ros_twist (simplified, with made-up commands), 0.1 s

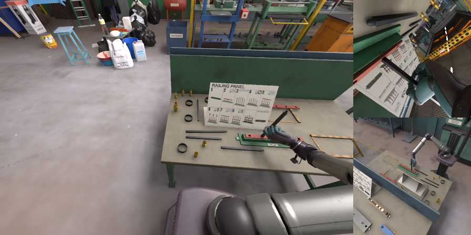R 548 -287 152, 99 11 -3, -11 99 -10, 0, tips 18 33 107, 18 55 109, 5 40 63, -10 43 56, -22 42 51. Base. Head 10 50. Camera 18 165 746, 64 12 -76, 18 -98 0

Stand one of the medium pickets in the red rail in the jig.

twist: {linear: {x: 0.000, y: 0.000, z: -0.025}, angular: {x: 0.00, y: 0.00, z: 0.00}}
gripper: {position: 0.000}
thumb: {thumb_x: 0.000, thumb_y: 0.000, thumb_z: 0.000}
index: {index_x: 0.000, index_y: 0.000, index_z: 0.000}
middle: {middle_x: 0.000, middle_y: 0.000, middle_z: 0.000}
ring: {ring_x: 0.000, ring_y: 0.000, ring_z: 0.000}
little: {little_x: 0.000, little_y: 0.000, little_z: 0.000}
cmd_vel: {linear: {x: 0.000, y: 0.000}, angular: {z: 0.00}}
head: {pan: 0.00, tilt: 0.00}
